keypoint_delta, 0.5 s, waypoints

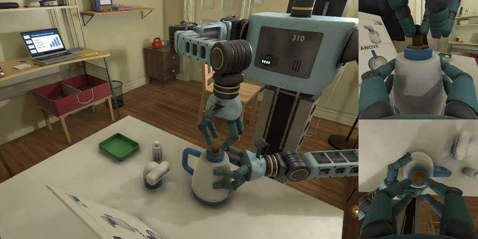R 110 341 457, 0 100 0, -84 0 55, 23, tips 18 -20 131, 19 19 131, -19 20 131, -19 -20 131. L 105 421 441, -100 0 0, 0 1 100, 69, tips 18 42 131, 19 -44 131, -19 -56 131, -19 55 131. Base. Camera 522, 0 52 85, 100 -1 0

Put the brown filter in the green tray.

R500512499492500507509500496t500505501i500495500m500494500r500505500 L502500500499500485499500515t500473496i499541491m499539498r499464499 B500500500
